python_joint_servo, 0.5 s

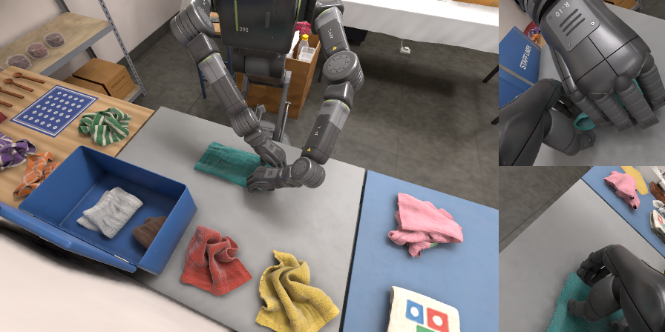R joints 103 -16 -144 59 -6 26 121, 495 168 798, -1 -5 -100, 14 99 -5, 40, tips 15 19 125, 21 74 126, 4 74 125, -13 75 122, -28 77 109. L joints 89 20 -123 38 -17 68 76, 586 156 798, -1 -11 -99, 13 99 -11, 36, tips 15 -22 124, 21 -72 125, 4 -72 125, -12 -73 122, -28 -74 109. Torso joints 262. Base. Camera 969 207 1514, -53 -14 -84, -25 97 0
right.servo_j([1.805, -0.286, -2.507, 1.030, -0.109, 0.445, 2.107])
right.gripper.move(0.040)
right.move_thumb(0.015, 0.019, 0.125)
right.move_index(0.021, 0.074, 0.126)
right.move_middle(0.004, 0.074, 0.125)
right.move_ring(-0.013, 0.075, 0.122)
right.move_little(-0.028, 0.077, 0.109)
left.servo_j([1.546, 0.355, -2.154, 0.658, -0.293, 1.194, 1.326])
left.gripper.move(0.036)
left.move_thumb(0.015, -0.022, 0.124)
left.move_index(0.021, -0.072, 0.125)
left.move_middle(0.004, -0.072, 0.125)
left.move_ring(-0.012, -0.073, 0.122)
left.move_little(-0.028, -0.074, 0.109)
torso.move(0.262)
base.move(0.000, 0.000, 0.000)

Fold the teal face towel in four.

right.servo_j([1.807, -0.277, -2.495, 1.036, -0.151, 0.453, 2.140])
right.gripper.move(0.022)
right.move_thumb(0.016, 0.034, 0.122)
right.move_index(0.021, 0.065, 0.124)
right.move_middle(0.004, 0.070, 0.124)
right.move_ring(-0.013, 0.068, 0.122)
right.move_little(-0.028, 0.070, 0.109)
left.servo_j([1.543, 0.353, -2.148, 0.652, -0.287, 1.202, 1.325])
left.gripper.move(0.020)
left.move_thumb(0.016, -0.035, 0.122)
left.move_index(0.021, -0.066, 0.124)
left.move_middle(0.004, -0.068, 0.124)
left.move_ring(-0.012, -0.067, 0.122)
left.move_little(-0.028, -0.068, 0.109)
torso.move(0.260)
